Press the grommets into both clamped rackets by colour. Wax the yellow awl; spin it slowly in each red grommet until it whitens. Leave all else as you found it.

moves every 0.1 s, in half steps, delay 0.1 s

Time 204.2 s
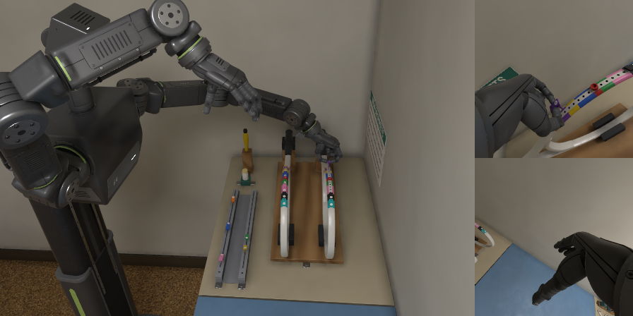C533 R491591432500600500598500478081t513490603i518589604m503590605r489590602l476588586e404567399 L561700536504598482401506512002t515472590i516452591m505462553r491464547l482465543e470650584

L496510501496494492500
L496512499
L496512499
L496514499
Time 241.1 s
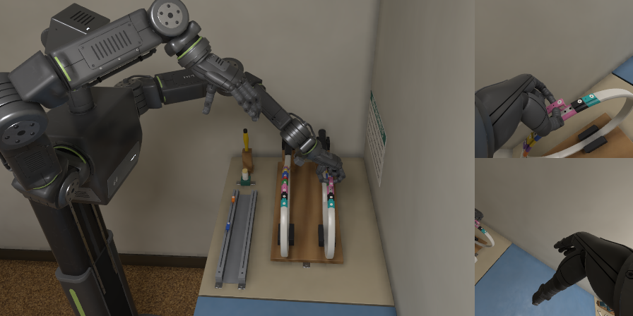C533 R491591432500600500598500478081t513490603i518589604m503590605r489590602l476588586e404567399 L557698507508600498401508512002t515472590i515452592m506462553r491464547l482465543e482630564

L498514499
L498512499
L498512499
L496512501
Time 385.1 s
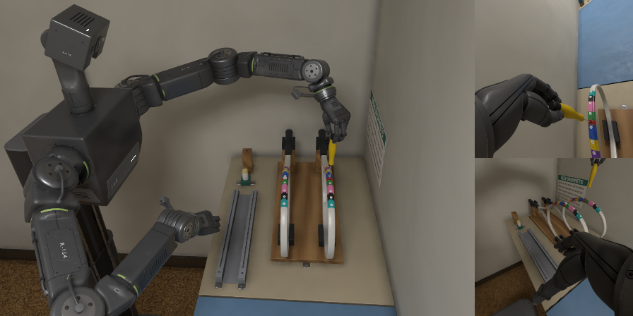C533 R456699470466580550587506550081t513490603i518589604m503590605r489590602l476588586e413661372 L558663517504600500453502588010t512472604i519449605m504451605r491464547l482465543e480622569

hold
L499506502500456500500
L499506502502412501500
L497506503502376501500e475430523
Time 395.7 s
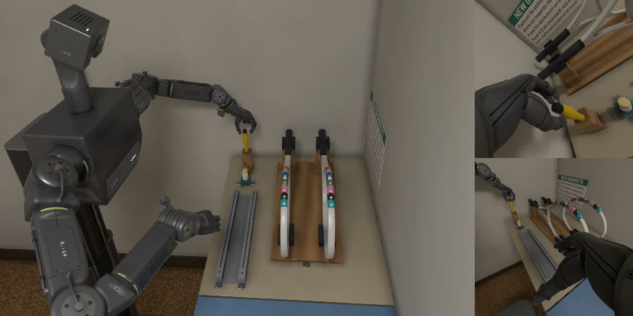C533 R456699471466580550587506549081t513490603i518589604m503590605r489590602l476588586e413661372 L492721634500600503400500496033t512483605i520438605m505438605r491466554l482467548e401654614

L489434496t500506500i500494500m500494500l501500501
L479422492t500502500i500498500m500499500r500501501
L466422489t500506500i500495500m500495500l500500501e453492494
L456432486l500500501
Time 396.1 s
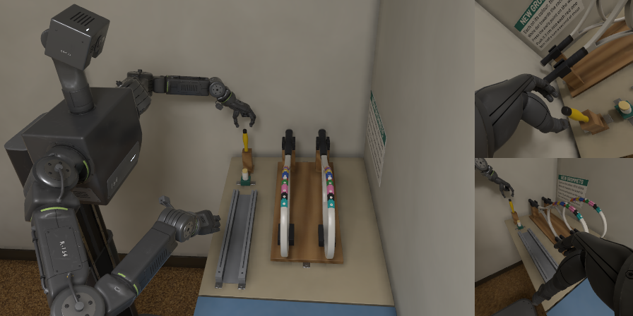C533 R456699471466580550587506550081t513490603i518589604m503590605r489590602l476588586e413661372 L490712634501600503400501496042t512488605i520433605m505433605r491466555l482467549e397652614

L462454488i500497500
hold
hold
hold
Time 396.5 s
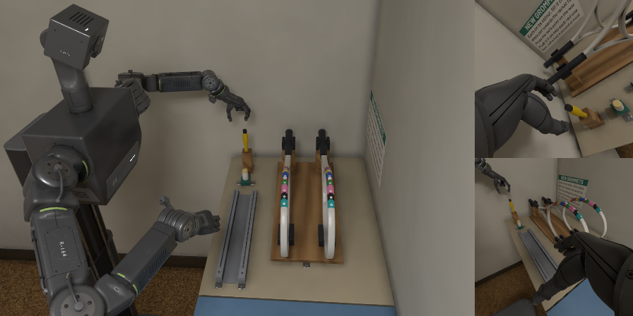C533 R456699471466580550587506550081t513490603i518589604m503590605r489590602l476588586e413661372 L485705632501600504400501496050t513492605i520430605m505430605r491467556l482467550e391651613

hold
hold
hold
hold
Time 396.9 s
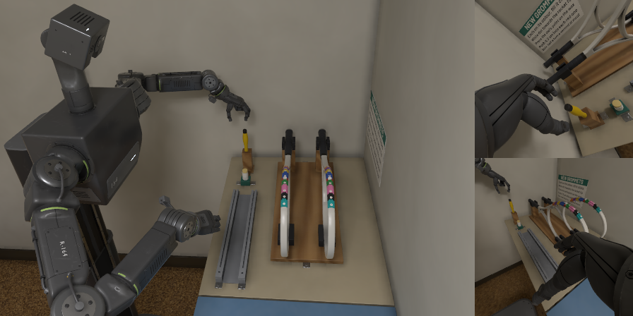C533 R457699471466580550587506550081t513490603i518589604m503590605r489590602l476588586e413661372 L485705632501600503400501496050t513492605i520430605m505430605r491467556l482467550e390651613

L497496497
hold
hold
hold
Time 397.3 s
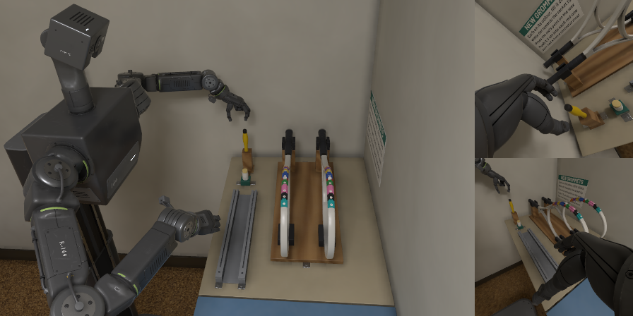C533 R456699471466580550587506549081t513490603i518589604m503590605r489590602l476588586e413661372 L485704632501600503400501496050t513492605i520430605m505430605r491467556l482467550e390651613

hold
hold
hold
hold
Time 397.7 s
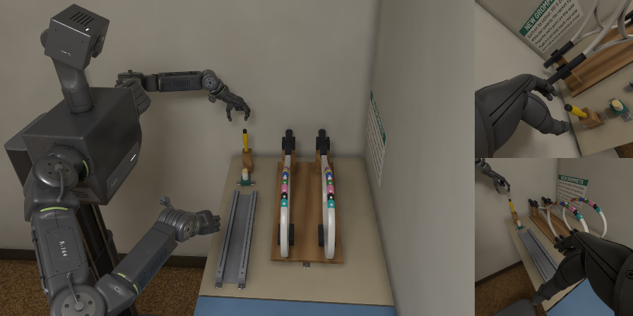C533 R456699471466580550587506549081t513490603i518589604m503590605r489590602l476588586e413661372 L485704632501600503400501496050t513492605i520430605m505430605r491467556l482467550e390651613

done
